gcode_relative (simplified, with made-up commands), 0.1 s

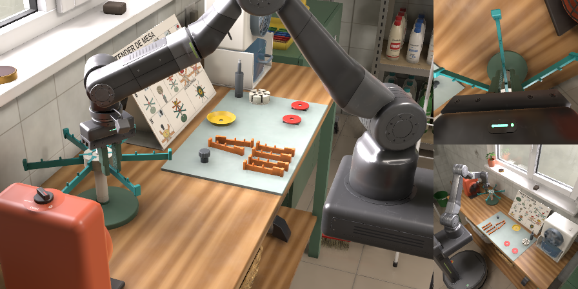R 632 247 149, 0 0 -100, 53 85 0, 18. Base. Camera 2 1255 859, 31 -82 -49, -94 -35 1

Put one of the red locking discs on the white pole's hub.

G91 G1 X0.2 Y-0.1 Z3.0
